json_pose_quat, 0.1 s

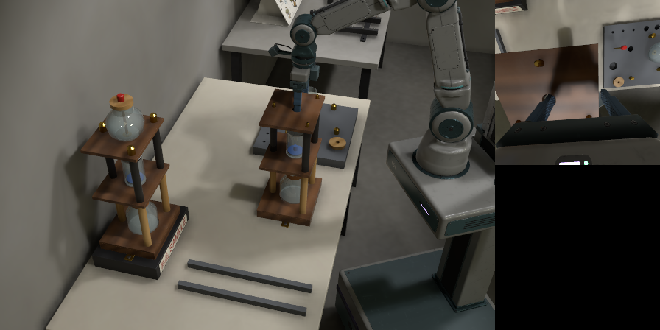R 434 -202 327, 1 0 -100, -51 -86 0, 89. Base. Camera 944 1205 1325, -18 -75 -64, -97 25 -2
{"arm": {"position": [0.434, -0.202, 0.327], "rotation": [0.001, -0.964, 0.267, -0.003], "gripper": 0.089}, "base": [0.000, 0.000, 0.000]}

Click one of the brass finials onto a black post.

{"arm": {"position": [0.418, -0.218, 0.356], "rotation": [0.002, -0.964, 0.267, -0.003]}}
